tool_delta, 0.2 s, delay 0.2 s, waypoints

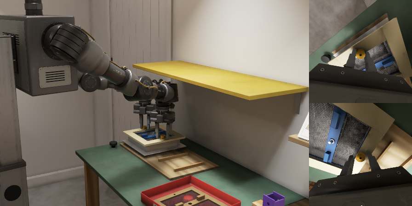R 39 600 1758, 0 100 -1, 94 0 -33, 41. L -50 601 1909, 0 100 0, 96 0 -29, 26. Base. Camera 1456, 0 24 97, 100 0 0

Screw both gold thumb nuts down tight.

R501500501500500501500 L502499499500500561476 B501500500
